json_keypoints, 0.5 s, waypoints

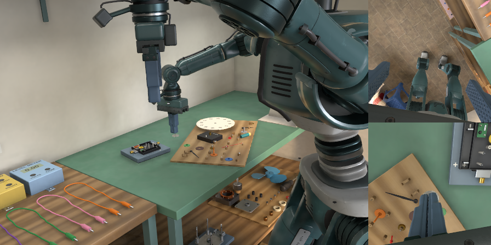R 372 -479 103, 0 2 -100, 79 -62 -1, 0. L 392 140 410, 0 0 -100, 0 -100 0, 110. Base. Camera 352 837 571, -1 -95 -32, -100 3 -5
{"right": {"points": [372.1, -480.9, 222.9, 363.8, -472.8, 103.0, 379.7, -485.2, 102.7]}, "left": {"points": [391.9, 140.4, 530.3, 392.0, 75.4, 410.3, 392.0, 205.4, 410.3]}, "base": [0.0, 0.0, 0.000]}

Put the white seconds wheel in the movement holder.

{"right": {"points": [482.7, -510.4, 211.0, 476.1, -501.8, 91.1, 488.9, -517.2, 91.0]}, "left": {"points": [392.0, 140.5, 530.2, 392.0, 75.5, 410.2, 392.0, 205.5, 410.2]}, "base": [-0.2, -0.2, 0.000]}
